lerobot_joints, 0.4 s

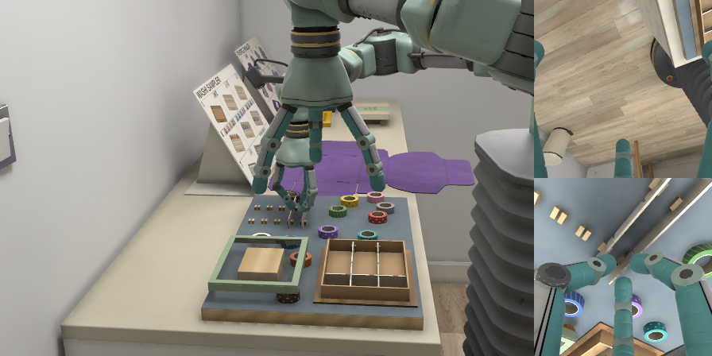R joints 89 41 -99 92 -121 96 19, 535 -232 69, 0 0 -100, -100 -6 0, 16, tips 0 -16 146, 14 8 147, -14 8 146. L joints 117 45 -98 89 -116 126 -90, 509 286 309, 0 0 -100, 0 -100 0, 142, tips 0 82 147, 71 -41 147, -71 -41 147. Torso joints 340. Base. Camera 529 1103 578, 5 -95 -32, -100 -4 -4
{"right_j1.pos": 88.9, "right_j2.pos": 40.5, "right_j3.pos": -98.6, "right_j4.pos": 92.4, "right_j5.pos": -120.5, "right_j6.pos": 96.2, "right_j7.pos": 19.3, "right_grip.pos": 11, "right_thumb_x.pos": 0.0, "right_thumb_y.pos": -16.0, "right_thumb_z.pos": 146.4, "right_index_x.pos": 13.8, "right_index_y.pos": 7.7, "right_index_z.pos": 146.9, "right_middle_x.pos": -13.9, "right_middle_y.pos": 8.5, "right_middle_z.pos": 146.5, "left_j1.pos": 116.9, "left_j2.pos": 45.3, "left_j3.pos": -98.4, "left_j4.pos": 89.3, "left_j5.pos": -115.7, "left_j6.pos": 125.9, "left_j7.pos": -90.0, "left_grip.pos": 100, "left_thumb_x.pos": 0.0, "left_thumb_y.pos": 82.0, "left_thumb_z.pos": 146.6, "left_index_x.pos": 71.1, "left_index_y.pos": -41.0, "left_index_z.pos": 146.5, "left_middle_x.pos": -71.1, "left_middle_y.pos": -41.0, "left_middle_z.pos": 146.5, "t1.pos": 340.0, "forward.pos": 0.0, "left.pos": 0.0, "turn_left.pos": 0.0}

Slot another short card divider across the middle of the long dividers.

{"right_j1.pos": 87.3, "right_j2.pos": 42.5, "right_j3.pos": -98.0, "right_j4.pos": 87.5, "right_j5.pos": -120.5, "right_j6.pos": 95.5, "right_j7.pos": 22.3, "right_grip.pos": 11, "right_thumb_x.pos": 0.0, "right_thumb_y.pos": -16.1, "right_thumb_z.pos": 146.4, "right_index_x.pos": 13.1, "right_index_y.pos": 8.1, "right_index_z.pos": 146.7, "right_middle_x.pos": -13.9, "right_middle_y.pos": 8.6, "right_middle_z.pos": 146.4, "left_j1.pos": 116.9, "left_j2.pos": 45.4, "left_j3.pos": -98.4, "left_j4.pos": 89.3, "left_j5.pos": -115.7, "left_j6.pos": 125.9, "left_j7.pos": -90.0, "left_grip.pos": 100, "left_thumb_x.pos": 0.0, "left_thumb_y.pos": 82.0, "left_thumb_z.pos": 146.6, "left_index_x.pos": 71.1, "left_index_y.pos": -41.0, "left_index_z.pos": 146.5, "left_middle_x.pos": -71.1, "left_middle_y.pos": -41.0, "left_middle_z.pos": 146.5, "t1.pos": 340.0, "forward.pos": 0.0, "left.pos": 0.0, "turn_left.pos": 0.0}
